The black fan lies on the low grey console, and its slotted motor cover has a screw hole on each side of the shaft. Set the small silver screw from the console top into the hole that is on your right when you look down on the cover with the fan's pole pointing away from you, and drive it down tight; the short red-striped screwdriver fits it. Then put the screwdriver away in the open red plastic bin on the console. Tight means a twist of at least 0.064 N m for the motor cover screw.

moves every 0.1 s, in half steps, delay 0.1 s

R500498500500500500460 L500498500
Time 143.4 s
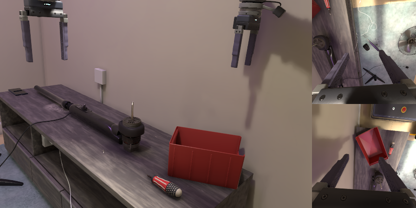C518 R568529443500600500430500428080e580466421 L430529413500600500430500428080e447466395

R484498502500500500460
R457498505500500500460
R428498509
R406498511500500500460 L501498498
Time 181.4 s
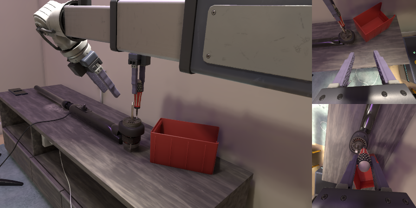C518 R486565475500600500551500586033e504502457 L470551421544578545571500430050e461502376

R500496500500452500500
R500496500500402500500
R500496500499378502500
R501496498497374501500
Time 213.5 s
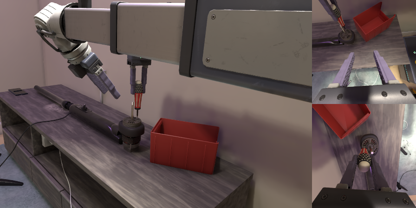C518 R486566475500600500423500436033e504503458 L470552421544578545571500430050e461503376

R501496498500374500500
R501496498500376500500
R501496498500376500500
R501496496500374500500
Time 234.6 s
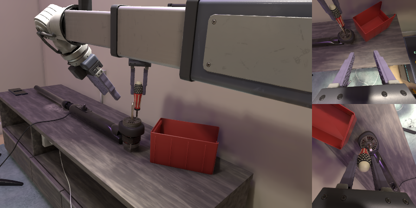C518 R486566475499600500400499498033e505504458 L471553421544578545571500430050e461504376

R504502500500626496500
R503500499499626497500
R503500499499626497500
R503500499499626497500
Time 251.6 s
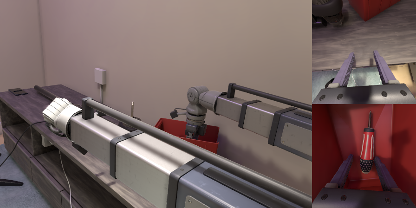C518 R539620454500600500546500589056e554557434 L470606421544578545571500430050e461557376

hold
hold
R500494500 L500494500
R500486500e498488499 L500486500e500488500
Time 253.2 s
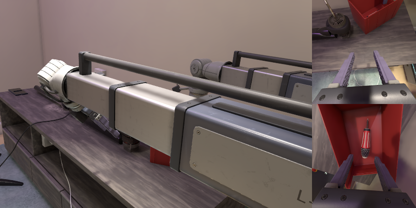C518 R539595454500600500546500589056e554532434 L470580421545577546571500430050e461532375

R500440500e500454500 L501446498e501454498
R500448500e500454500 L501452498e504454501
R500460500e500462500 L500464500e505462504
R501478498e500480500 Le503480503
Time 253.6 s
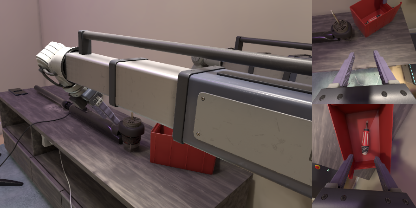C518 R539585454500600500546500589056e554522434 L470571421545577545571500430050e461522376

L500494500
hold
L501498498
hold
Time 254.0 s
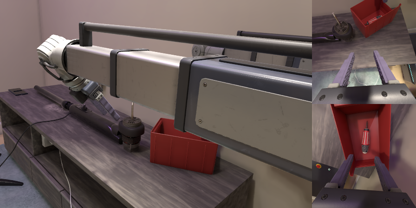C518 R539583454500600500546500589056e554520434 L470569421544578545571500430050e461520376

hold
hold
hold
hold
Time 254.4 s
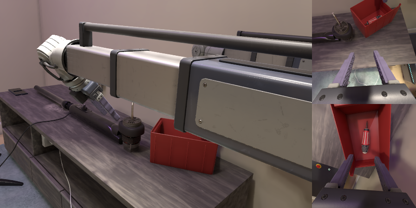C518 R539583454500600500546500589056e554520434 L470569421544578545571500430050e461520376

hold
hold
hold
hold
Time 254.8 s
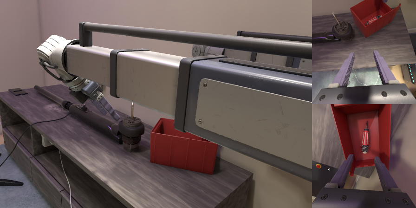C518 R539583454500600500546500589056e554520434 L470569421544578545571500430050e461520376

done
